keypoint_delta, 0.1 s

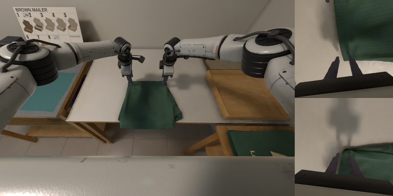R 109 516 498, 0 98 21, -1 21 -98, 37. L -109 515 499, 0 98 21, -1 21 -98, 37. Base. Head 0 56. Camera 1360, 0 83 56, 100 0 0

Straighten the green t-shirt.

R500483496501497505501499505 L500483496499501504499499504 E500499
